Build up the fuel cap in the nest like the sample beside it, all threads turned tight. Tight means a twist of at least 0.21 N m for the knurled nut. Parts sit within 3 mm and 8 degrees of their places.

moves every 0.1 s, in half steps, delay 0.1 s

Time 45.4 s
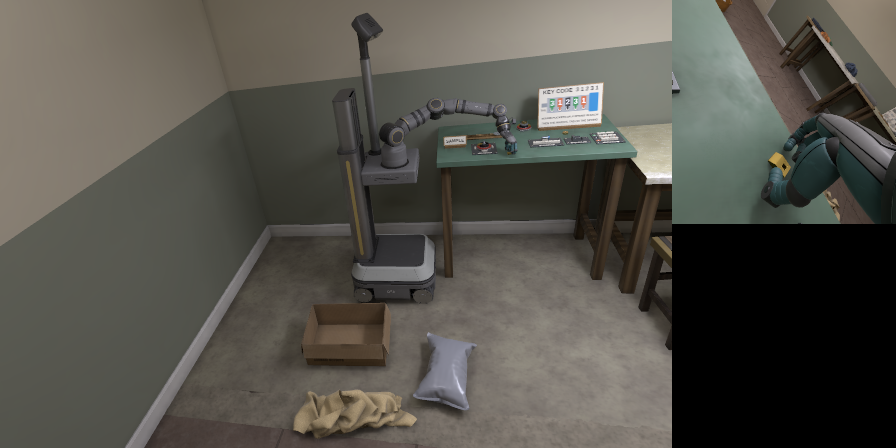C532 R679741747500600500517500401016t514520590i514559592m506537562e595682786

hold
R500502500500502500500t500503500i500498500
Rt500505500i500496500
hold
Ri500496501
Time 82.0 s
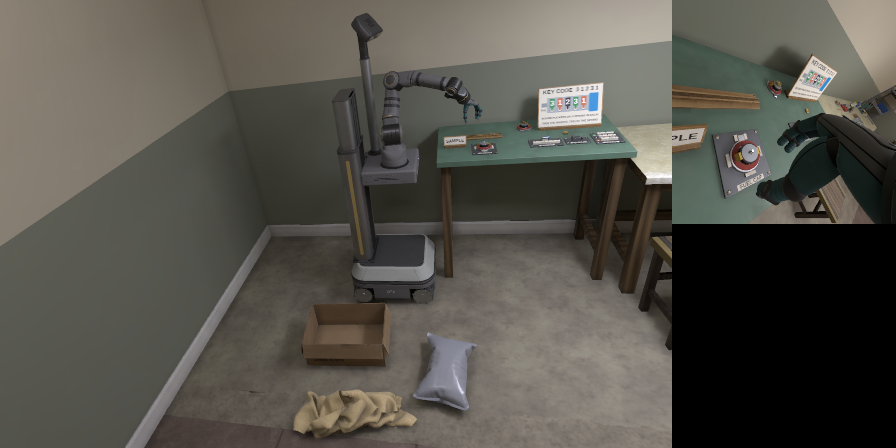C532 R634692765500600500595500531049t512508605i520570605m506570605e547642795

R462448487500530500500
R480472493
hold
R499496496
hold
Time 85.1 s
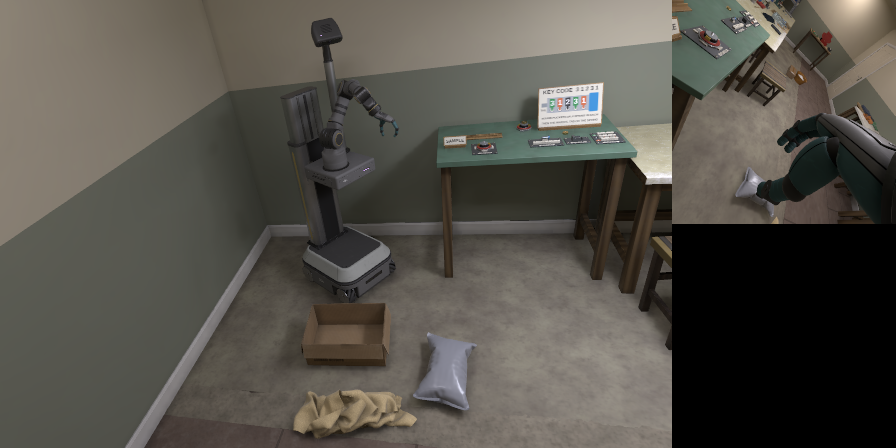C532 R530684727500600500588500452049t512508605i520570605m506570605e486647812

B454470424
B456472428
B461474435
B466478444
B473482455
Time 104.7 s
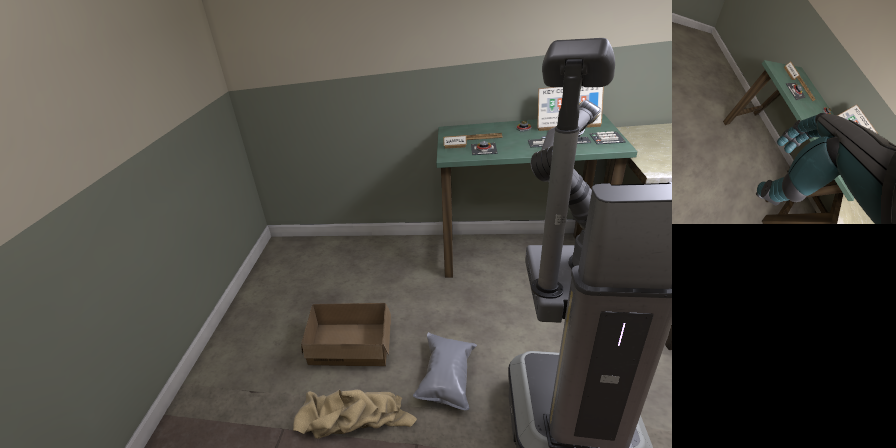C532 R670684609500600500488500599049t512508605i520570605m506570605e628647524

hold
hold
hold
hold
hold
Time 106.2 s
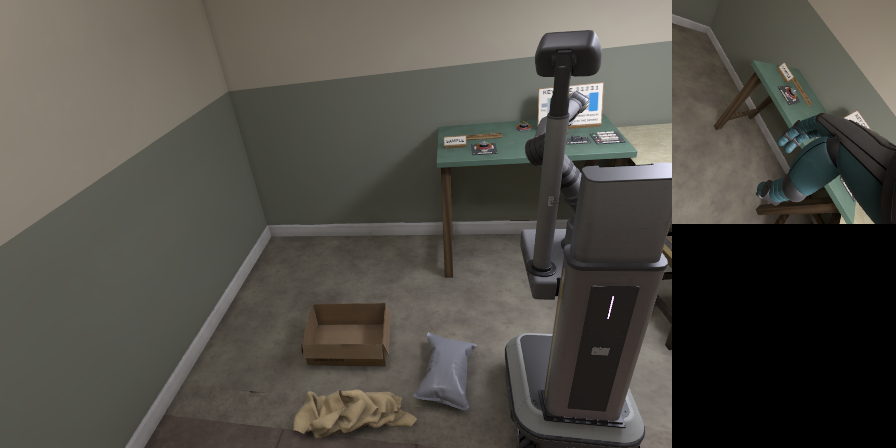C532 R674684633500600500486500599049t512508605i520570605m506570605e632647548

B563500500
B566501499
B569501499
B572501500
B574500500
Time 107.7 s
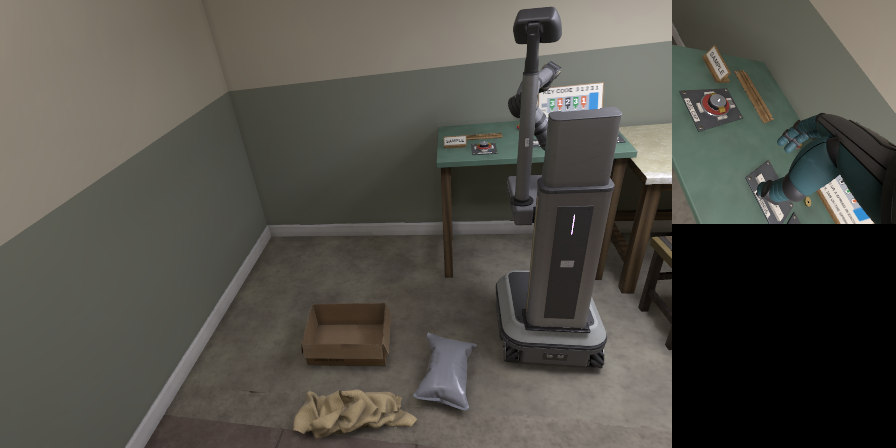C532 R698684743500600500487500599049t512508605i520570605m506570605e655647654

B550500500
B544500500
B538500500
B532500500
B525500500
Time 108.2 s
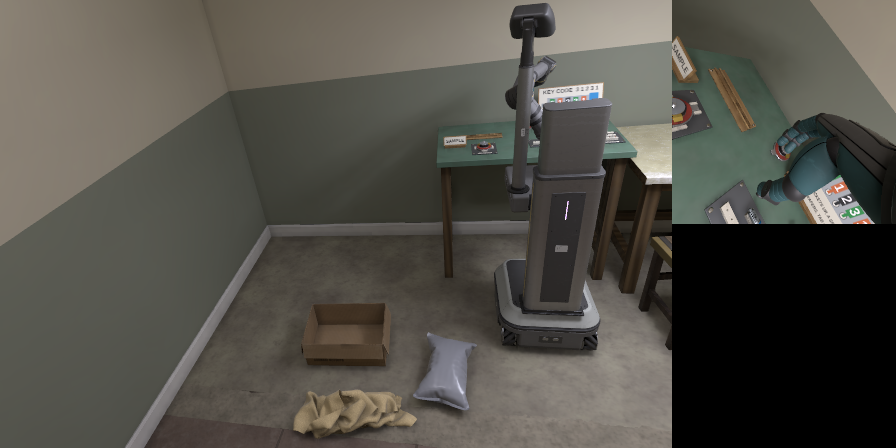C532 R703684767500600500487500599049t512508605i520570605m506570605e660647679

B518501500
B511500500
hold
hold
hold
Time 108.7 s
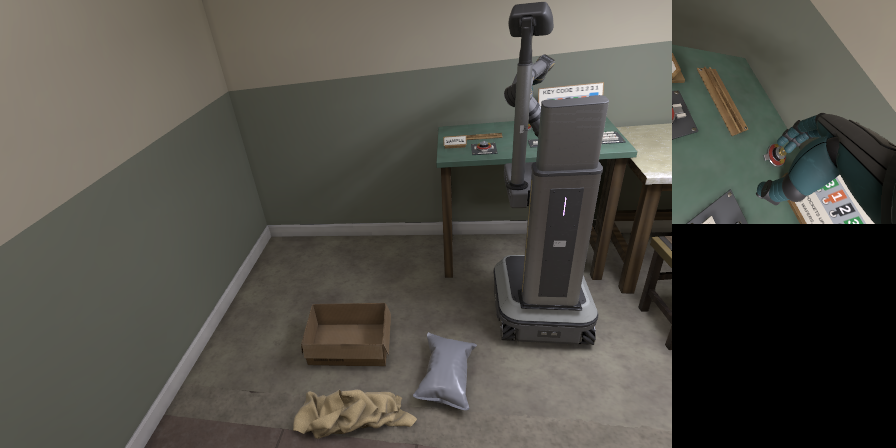C532 R705684773500600500487500599049t512508605i520570605m506570605e662647688

hold
hold
hold
Re516486483
Re532474471
Re544468462
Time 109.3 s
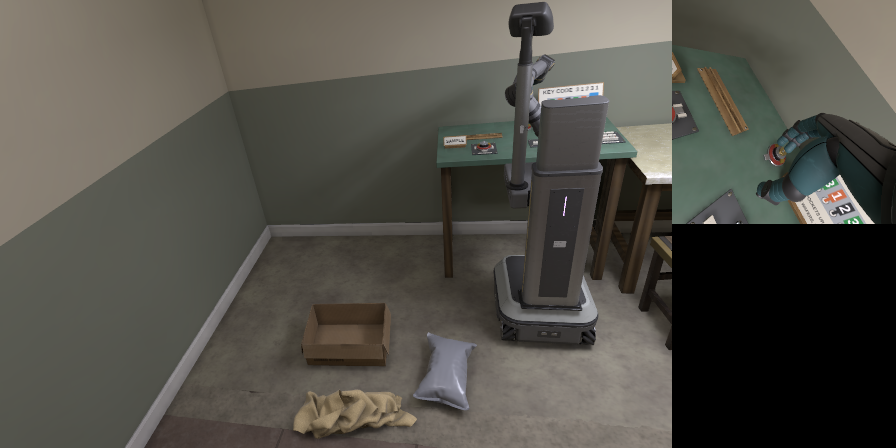C532 R705684773500600500487500599049t512508605i520570605m506570605e663647687

R504502501500498500500t500503500i500497500m500497500e549468465
R516508504500492500500t500505500i500495500m500495500e558468477
R531520507500484500500
R556536510500472500500t500502500i500499500m500499500
R576550514500458500500t500506500i500497500m500497500
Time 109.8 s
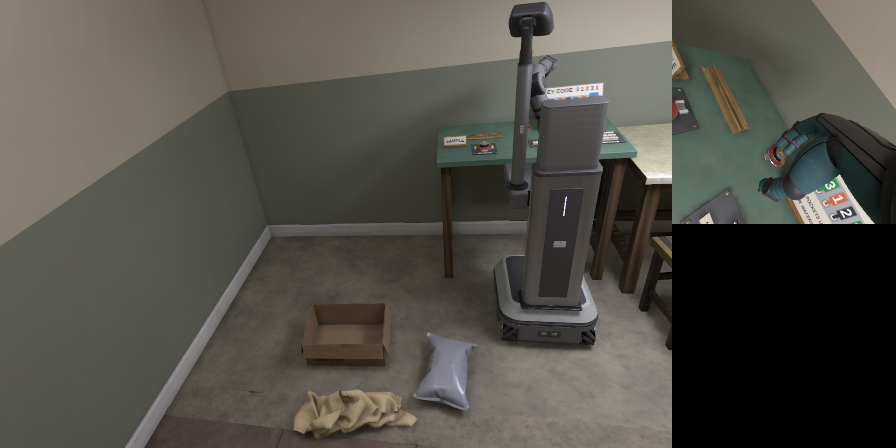C532 R708686773500600500481500598040t513512605i520566605m506566605e674640681

R598564518500446500500t500501500i500499500m500499500
R613572521500438500500t500505500i500497500m500497500
R621578522500434500500t500499500i500501500m500501500
R624580524502432500500i500501500m500501500
R624582524502432500500i500501500m500501500
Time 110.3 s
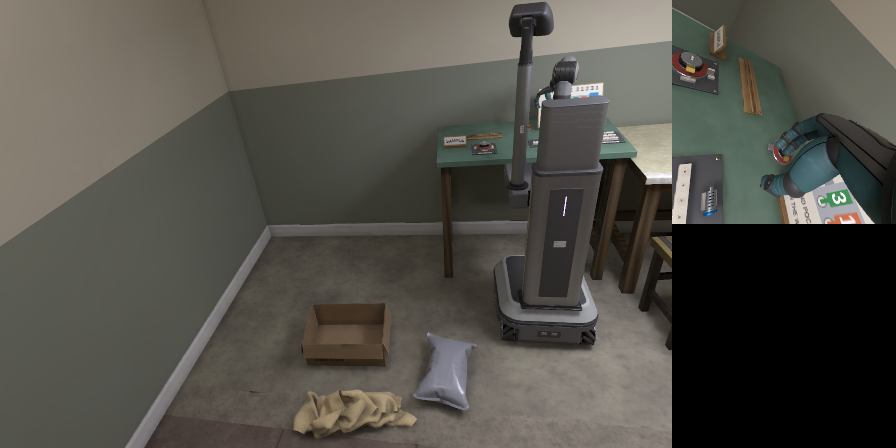C532 R729699777500600500443500582036t513516605i520564605m505564605e708634689

R624584524502432500500
R621584522500432500500
R617586521500436498500
R597584516500448498500
R573578512500460498500
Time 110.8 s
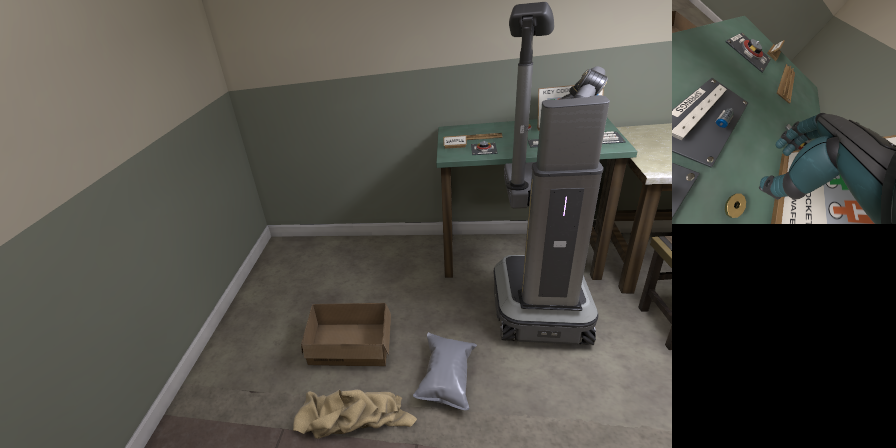C532 R754717783500600500411499545038t512514605i520565605m505565605e743653703

R545566507500476500500
R522554505500488500500
R509532502
hold
R500502500
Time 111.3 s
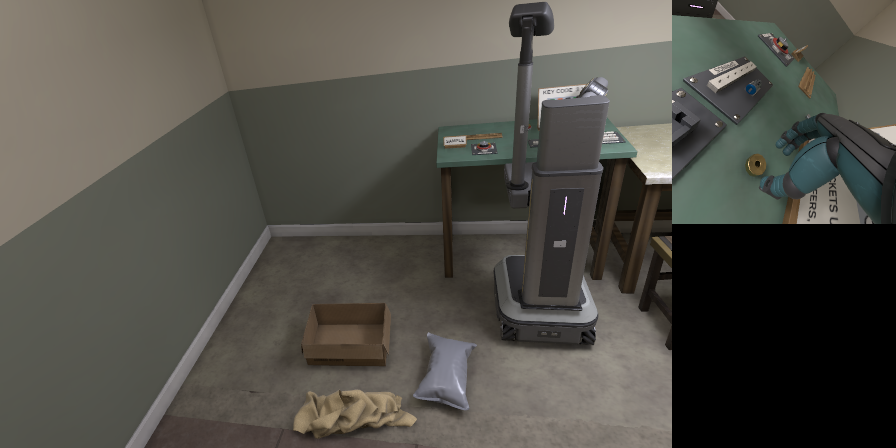C532 R762729784499600500405499532038t512514605i520565605m505565605e751668712

hold
hold
R495514497
R492528492500500498500
R492536492
R494534493
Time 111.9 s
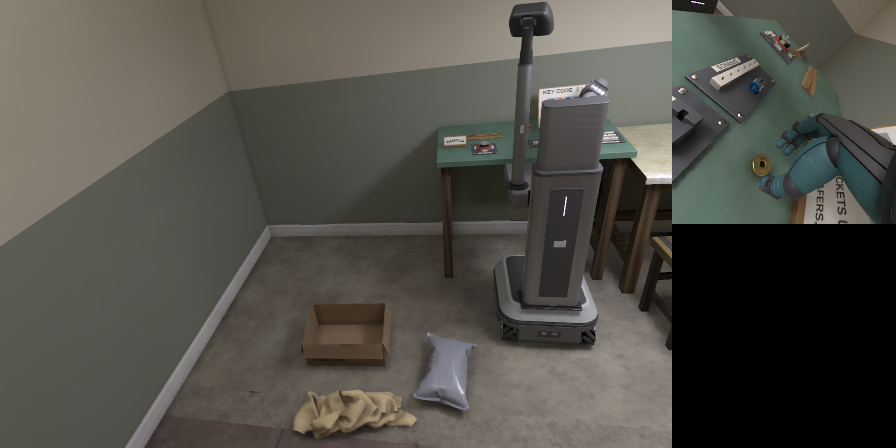C532 R761732783500600500405500532038t512514605i520565605m505565605e751667711

R497532497
R500528498
R500520498
hold
hold
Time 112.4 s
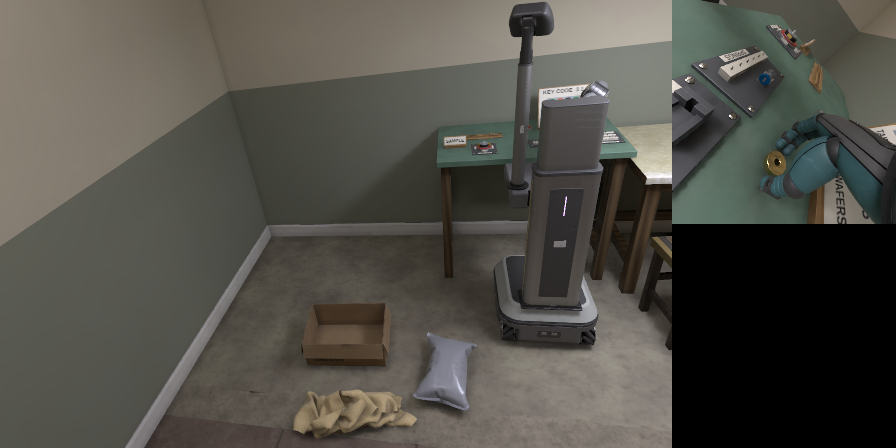C532 R761738782501600500405501532038t512514605i520565605m505565605e752668711

Rt500503500i500497500m500497500
Rt500506500i500495500m500495500
Ri500495500
Rt500505500i500495500m500495500
Rt500505500i500495500m500495500
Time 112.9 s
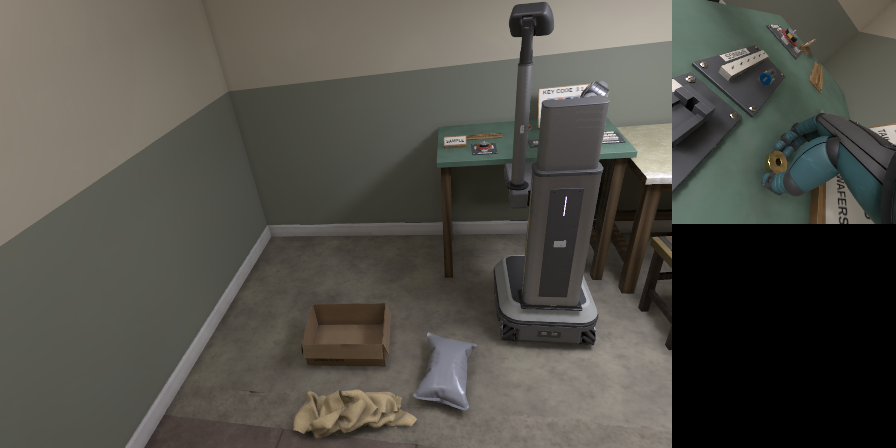C532 R761738782501600500405501532028t513519605i520560605m505560605e752669711

Rt500505500i500495500m500495500
Rt500501500i500495500m500498500
Rt500504499i500498500
Rt501510497i499497498m500497498
Rt502515496i499495498m500494498
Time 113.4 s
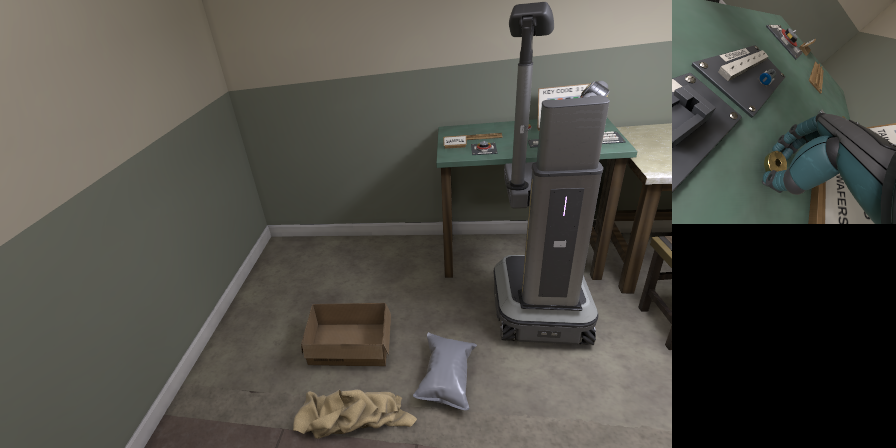C532 R761738782501600500405501532023t512520605i520556606m505557605e752669711

Ri499494498
Ri499493499m499493498
Ri499493498
Rt501513496
hold
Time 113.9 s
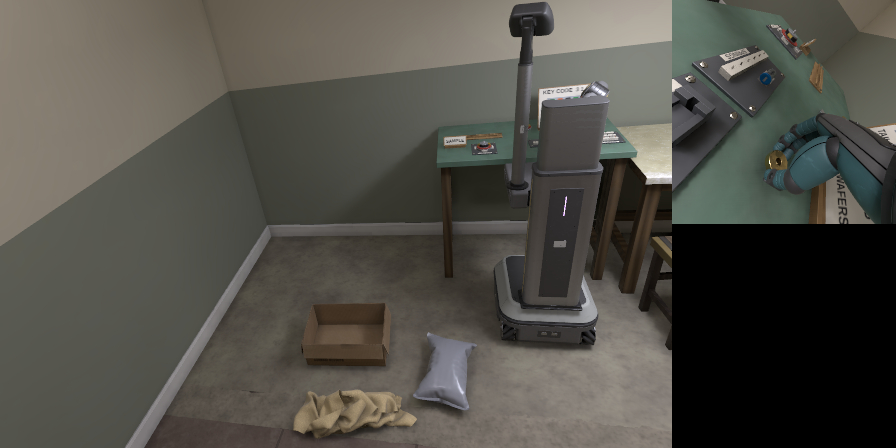C532 R761738782501600500405501532021t513523604i520556605m505557605e752669711

hold
R496480501500498500500
R487460499500494500500
R460452498500478500500
R428456494500460500500
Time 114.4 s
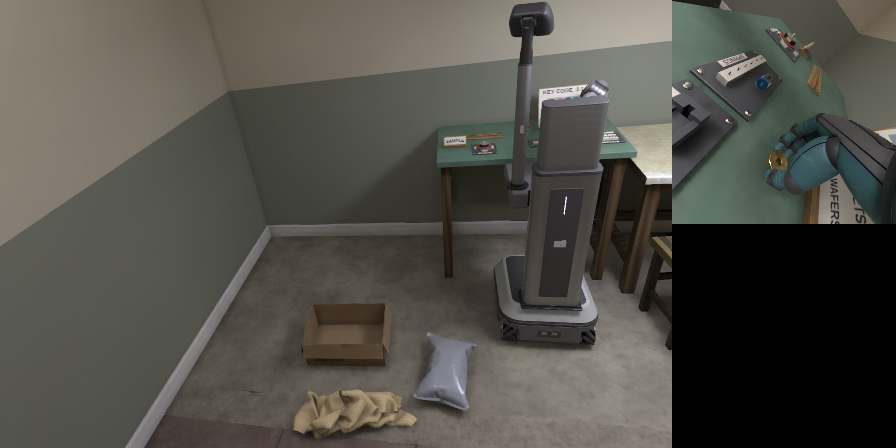C532 R760736782501600500405500531021t513523604i520556605m505556605e751667711

R393468493500440500500
R369476490498428500500
R354480488498420500500
R352482487498418500500
R352482487500418500500
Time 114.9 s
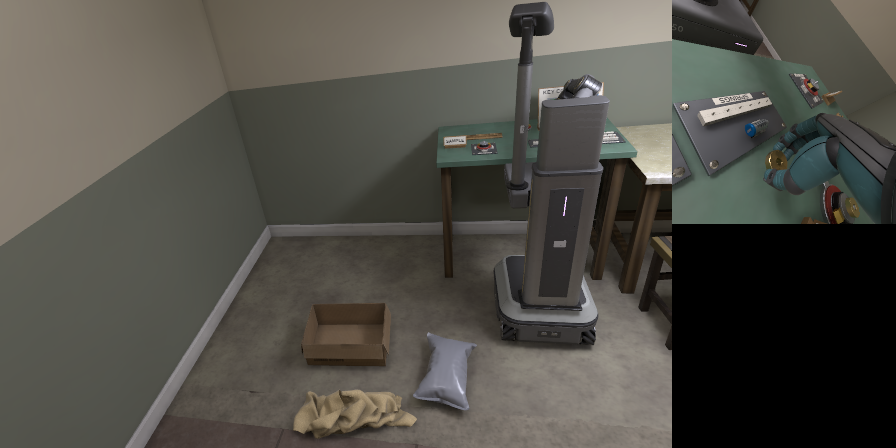C532 R735728780501600500401501484021t513523604i520556605m505556605e745662714

R352484488500418502500
R352484488500418502500t500513497m501494498
R352484488498418500500e449506550
R352482487498420500500
R352482488500420500500
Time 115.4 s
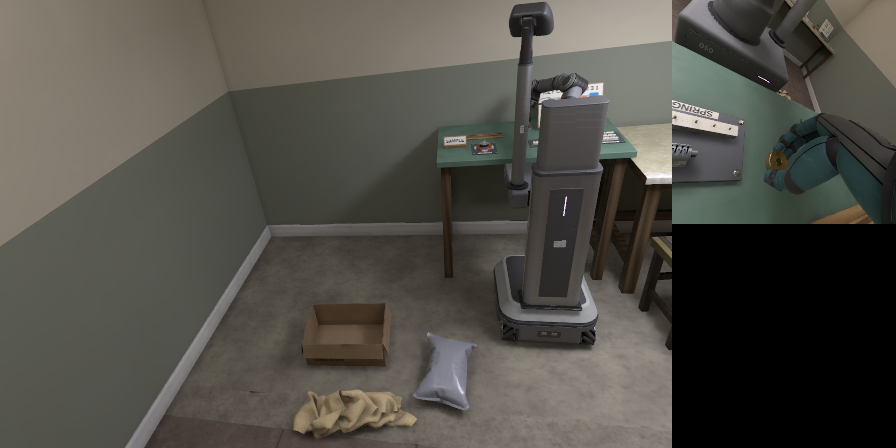C532 R704725777501600500429501430021t512522604i520556605m506557605e734659722

R352482488500418502500
R352482488500418502500
R354482486500418500500
R356484487500422500500
R369490488500428500500
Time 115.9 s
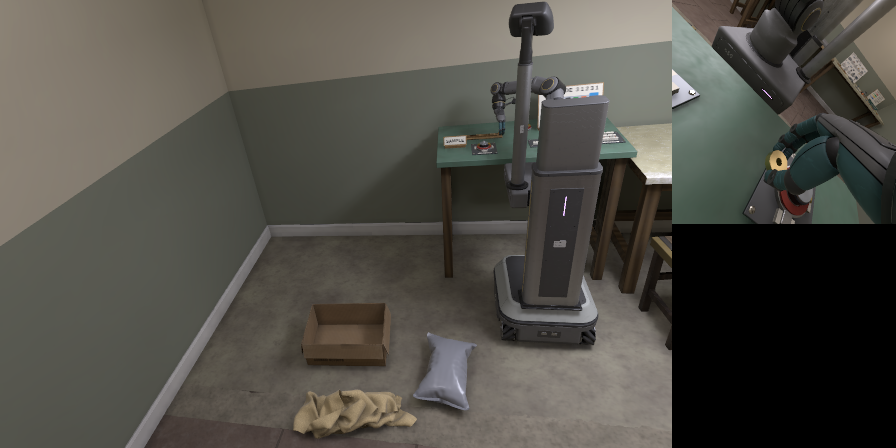C532 R672721775500600500481500402021t512522604i520556605m506557605e717663734

R388498490500438500500
R424514493500458500500
R457528494500476500500
R485526498
hold
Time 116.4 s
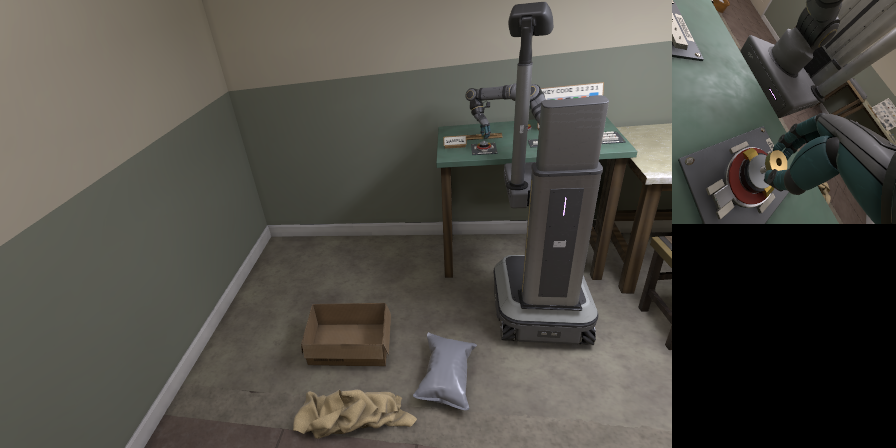C532 R653723773500600500517500401021t512522604i520556605m506557605e698670740

R502504500
hold
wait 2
R502504500t502514496i499494499m499493497
R502508500
R502510500
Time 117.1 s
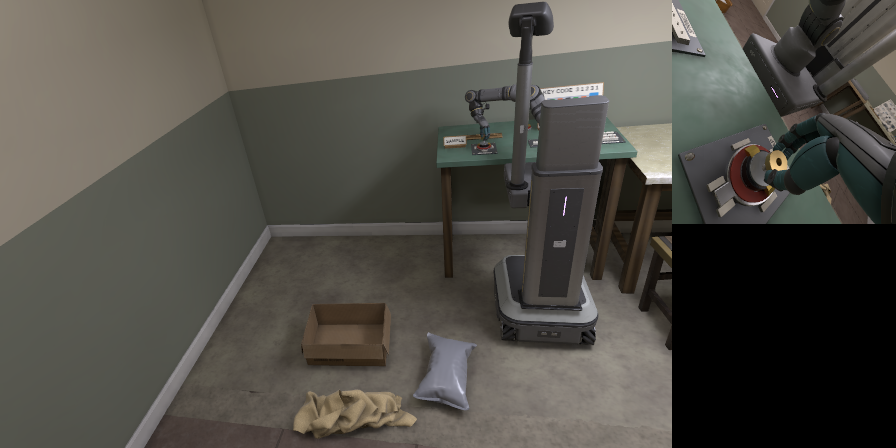C532 R653725773500600500517500401021t512522604i520556605m506557605e698671740

R502508500
R502508500
R502506500
hold
hold
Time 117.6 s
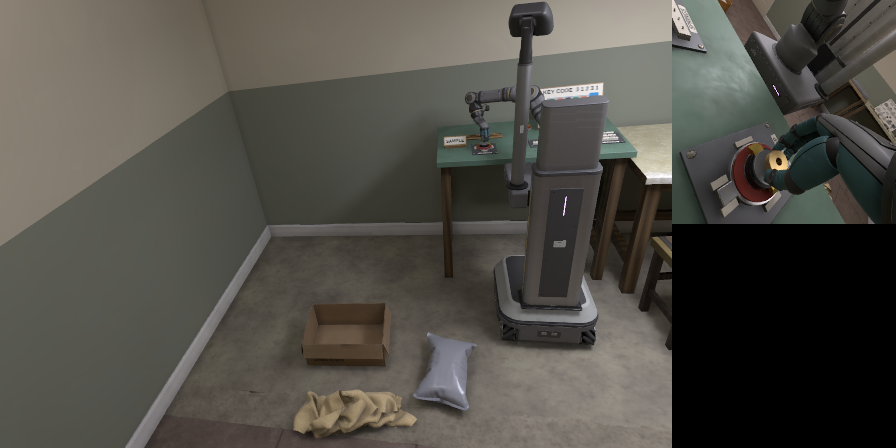C532 R653727773500600500517500401021t512523604i520556605m505556605e698671740

hold
R502502500
R502506500500508500500t502512497m500494498
R502506500500546500500
R502502500500590502500t502511497
R504500499500626502500m500495498
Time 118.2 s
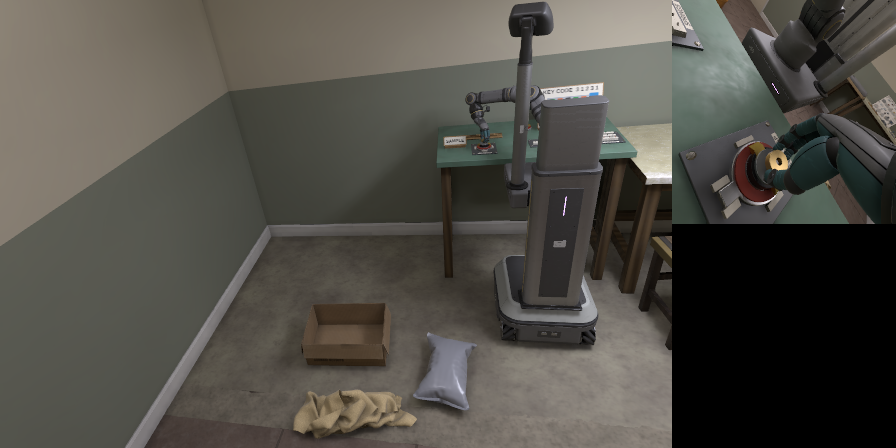C532 R653728773500600500510500401021t512523604i520556605m505556605e699671740

R504500499500640500500
R502500500498644500500
R502500500498646500500
R501500498500646502500
R501500498500646502500
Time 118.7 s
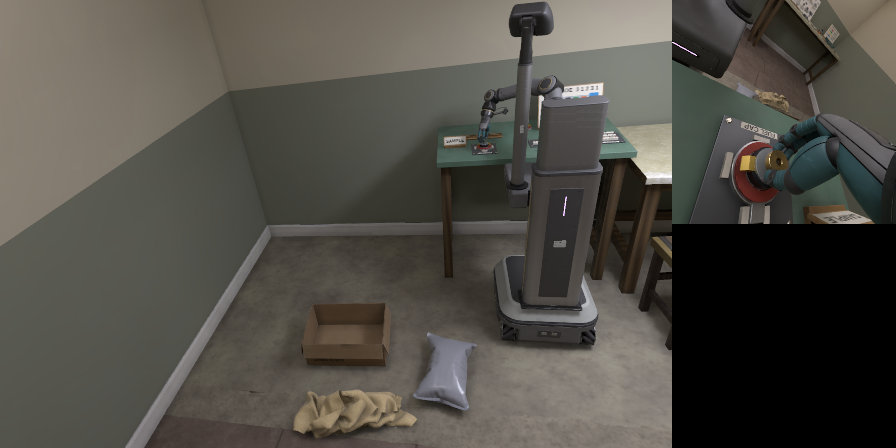C532 R653728773501600500424501435021t513522604i520556605m505556605e716660732

R501500498500644502500
R502502500500644500500
R502502500500644500500
R502504500500640500500
R502502500500614500500
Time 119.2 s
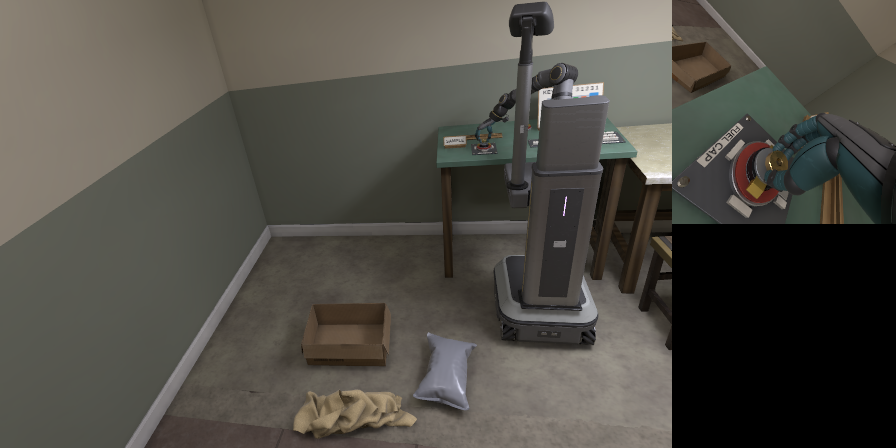C532 R653728772501600500406501535021t512522604i520555605m505556605e715641709

R502500500502586501500
R502500500502564501500
R500500500500554500500
R500500500500552500500
R500500500500554498500
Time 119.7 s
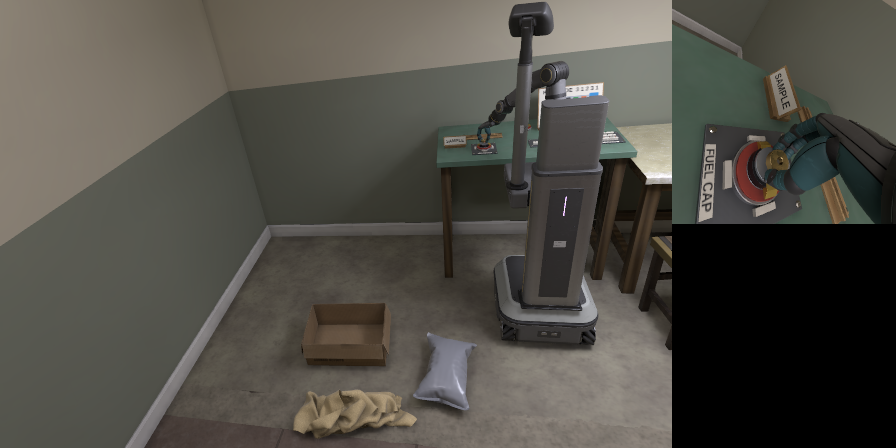C532 R653728772500600500448500585021t512523604i520556605m505557604e699635696

R500500500500560498500
R500500502501564498500
R500500502501566498500t502509498
R500500502501576498500e468508510
R501500504501598498500
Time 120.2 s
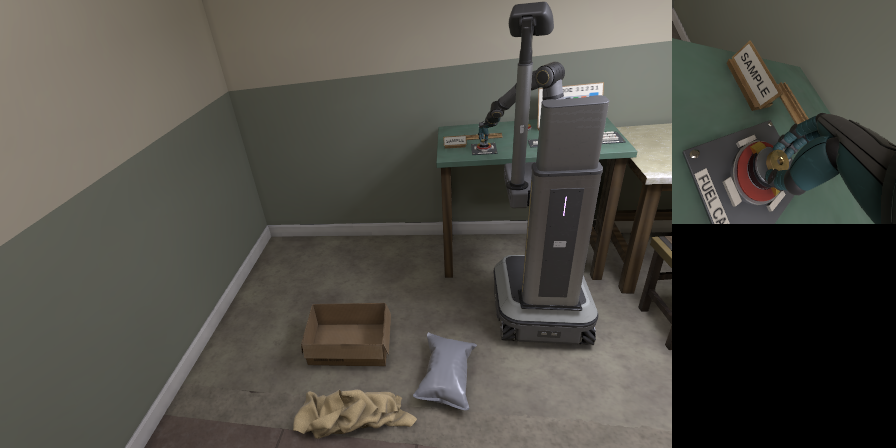C532 R653728772499600499489501599020t512523604i520556605m505557605e694635694

R501500504501622498500
R501500504501638496500
R500500502501642496500
R500500502499644496500
R500500502500644498500t503511497m501496499
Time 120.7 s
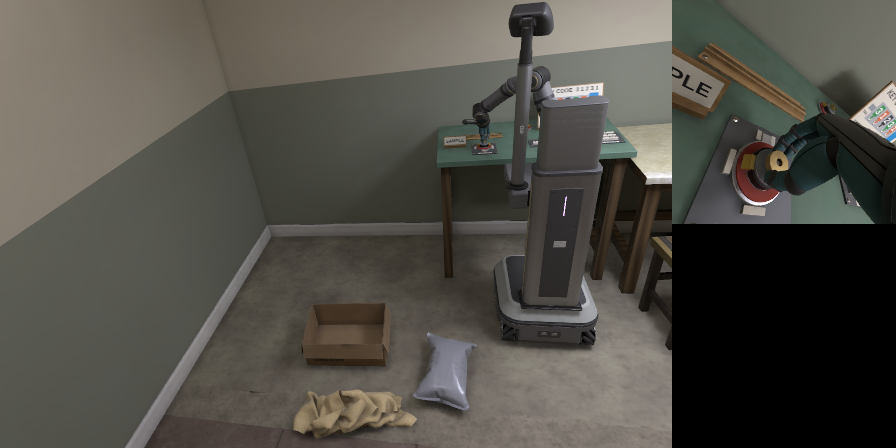C532 R653728773499600500568501573021t512522604i520555605m505556604e683640702

R500500502500644498500
R500500500500644498500
R502500500498644499500
R500500500498626499500t502507499i499497499m500497499
R500500502498582499500t500501500i500499500m500499500
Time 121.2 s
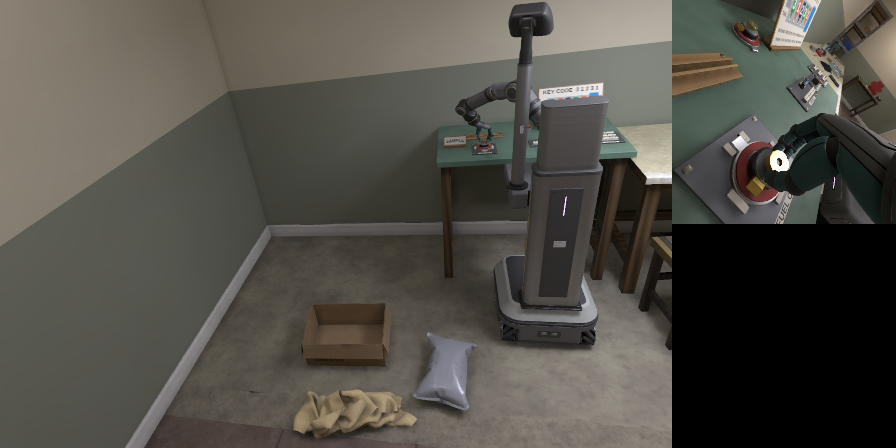C532 R653728773499600501599501487021t512522604i520555605m506556605e671653717

Rt500499500i500501500m500501500
R500500500t500498500i500501500m500501500
Rt500498500i500502500m500502500
Rt500497500i500502500m500502500
Rt501496500i500506500m500505500
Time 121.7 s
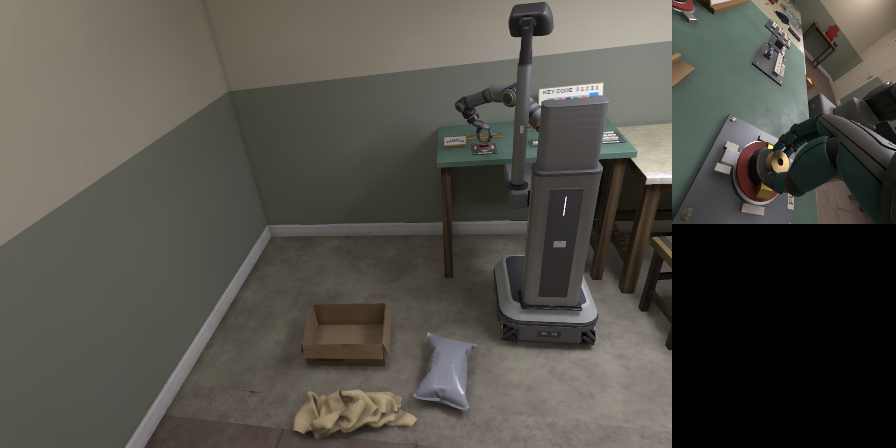C532 R653729773500600500583501444025t511520604i520557605m506559605e670659722

Rm500504500
Ri500503500m500502500
Rt501499500
hold
hold
R502498500500456500500
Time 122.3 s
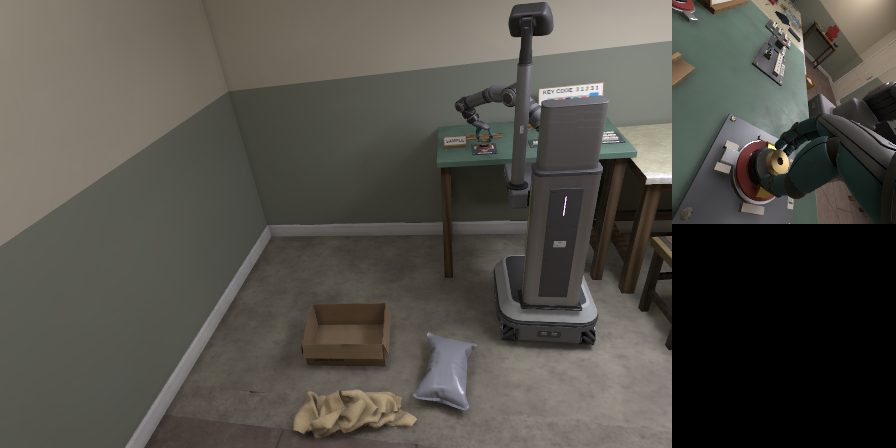C532 R653729773500600500583500444033t513516604i520563605m506563605e670659722

R502498500500410500500
R502498500500372498500
R502498500500362498500
R502498500500360498500
R500498500500360498500
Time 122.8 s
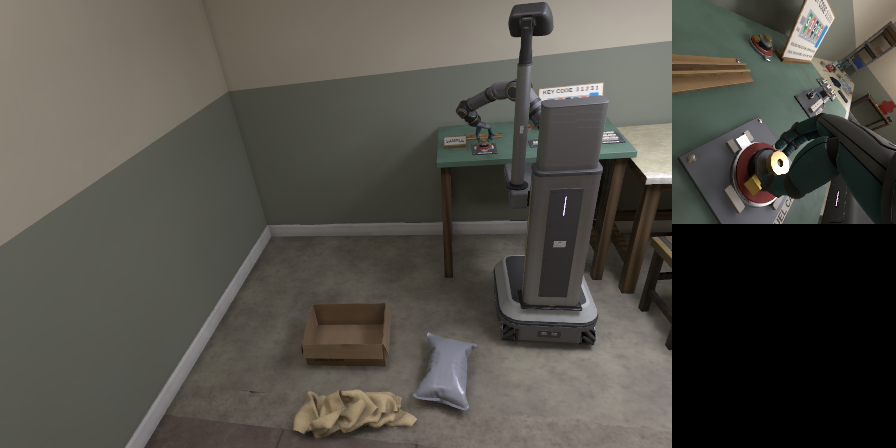C532 R653729773500600500599500512033t513516604i520562605m506563605e672650713

R502498500502360500500
R500500498502360500500
R501500498502360500500
R501500498500364500500
R501498498500380500500
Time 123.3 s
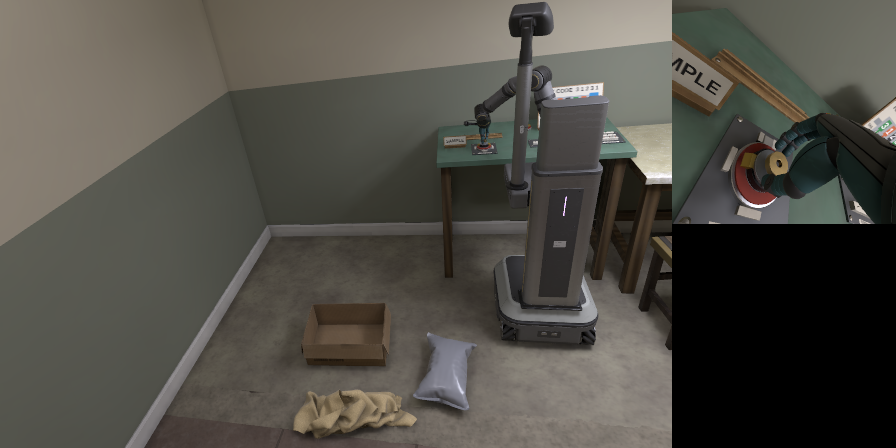C532 R653729773501600501541499591033t513516604i520562605m506563605e685638699

R501498498500398500500
R501500498500412502500
R500500500500424502500
R500498502500436502500
R503498503502446501500
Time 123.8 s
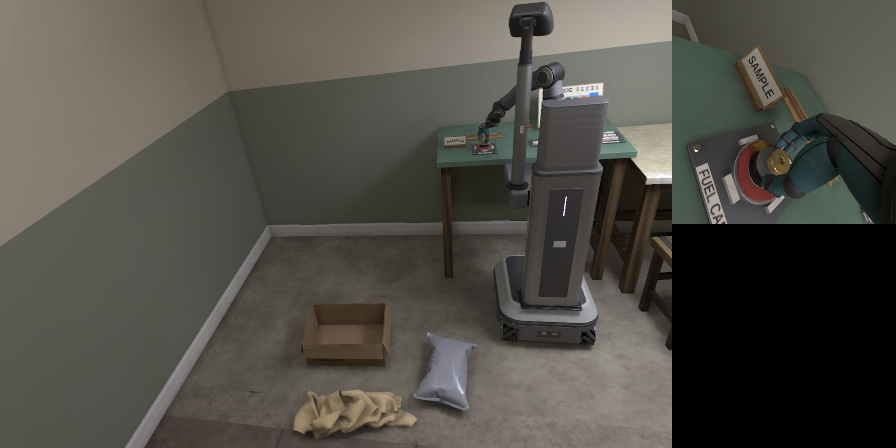C532 R653729772500600500472499596033t513516604i520562605m506563605e695635693

R503498503502450500500e531502517
R502500501502452500500
R500498502500452500500
R500498502500434502500
R500496502501410504500
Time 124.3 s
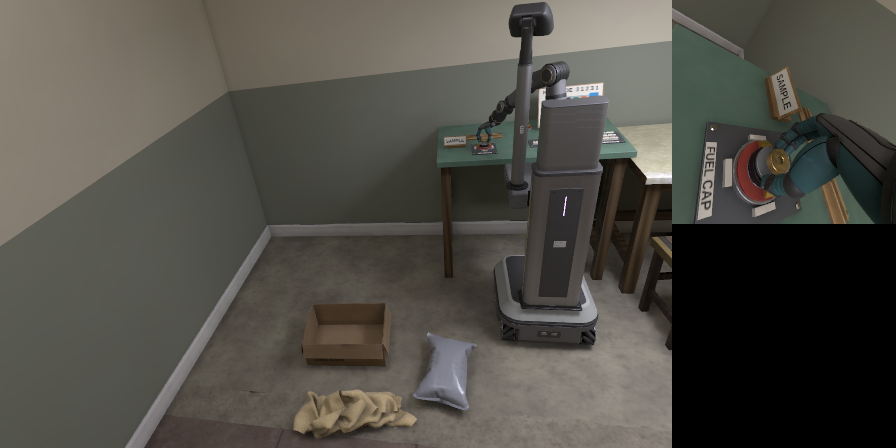C532 R653729772500600501443499582033t513516604i520562605m506563605e700635696

R501494504501386504500e596540583
R501492504501370506500
R503496503501362504500
R505500503500360502500
R504502501500360502500t500505500i500494500m500495500
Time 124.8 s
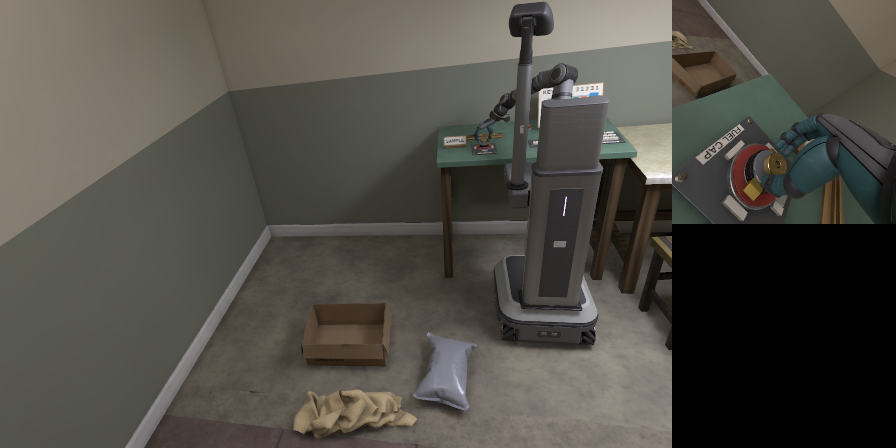C532 R653728772497600500400497506033t513516604i520562605m506563605e718644713

R504504501500360500500
R504504499498360500500i500494500m500495500
R504502499498360499500t500499500i500494500m500495500
R502500500498360499500i500494500m500495500
R502500500500360498500i499499499m500497500
